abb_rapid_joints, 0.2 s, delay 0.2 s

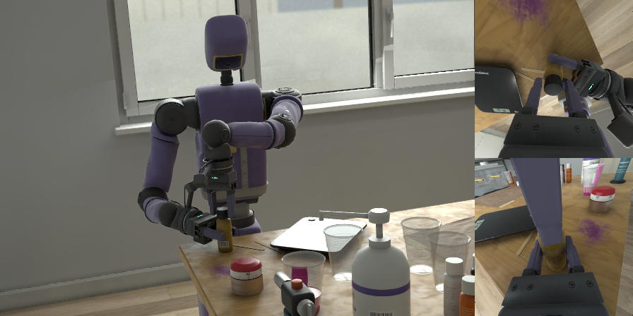R joints 7 19 -8 107 -102 34 -58, 429 -78 44, 74 66 -13, 67 -74 0, 33. L joints 89 -11 -69 51 -112 101 19, 425 -81 98, 0 0 -100, -63 -77 0, 37. Torso joints 248. Camera 1781 -226 504, -97 13 -20, 15 99 -7
T_ROB_R: MoveAbsJ [7.0,18.9,-8.1,106.6,-102.3,34.1,-58.1], vmax, fine, tool0;
T_ROB_R: g_MoveTo 33.5;
T_ROB_L: MoveAbsJ [88.9,-10.9,-69.4,51.2,-112.1,100.9,18.9], vmax, fine, tool0;
T_ROB_L: g_MoveTo 37.2;
Set_torso [247.5];

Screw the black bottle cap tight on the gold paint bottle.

T_ROB_R: MoveAbsJ [7.0,18.9,-8.1,106.4,-102.1,34.0,-58.4], vmax, fine, tool0;
T_ROB_R: g_MoveTo 0.1;
T_ROB_L: MoveAbsJ [88.9,-11.0,-69.4,51.1,-112.0,101.0,18.9], vmax, fine, tool0;
T_ROB_L: g_MoveTo 0.2;
